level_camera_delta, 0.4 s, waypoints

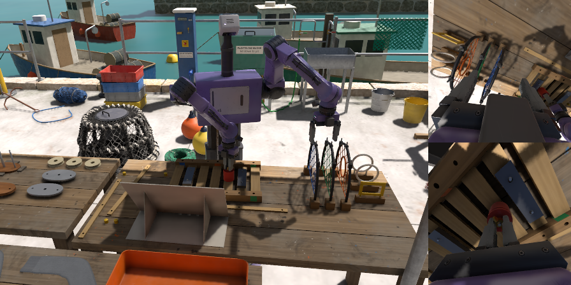R 51 935 1513, 0 100 0, 83 0 -55, 17. L 456 686 1326, 0 100 0, -99 0 -12, 94. Base. Camera 1033, -1 46 89, 100 2 0

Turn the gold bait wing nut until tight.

R501500500500617499483 L500500500 B500500500
